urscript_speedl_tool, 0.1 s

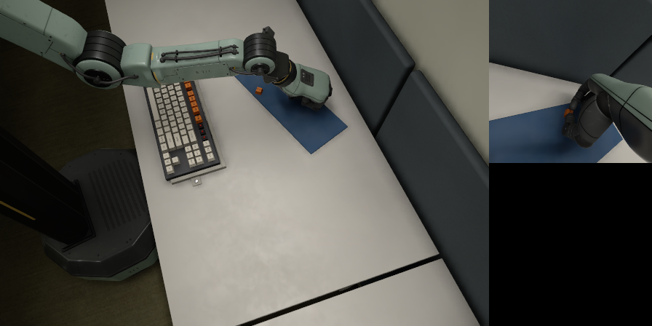R 126 804 583, 0 99 17, 99 2 -10, 2, tips 22 41 129, 24 70 131, 8 53 78, -13 50 70. Camera 1620, -5 90 44, 100 5 0

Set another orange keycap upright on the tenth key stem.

speedl(in_tool([0.000, 0.002, 0.008, 0.16, 0.00, -0.93]), a=5)
rq_move(255)
set_thumb([0.000, 0.000, 0.000])
set_index([0.000, 0.000, 0.000])
set_middle([0.000, 0.000, 0.000])
set_ring([0.000, 0.000, 0.000])
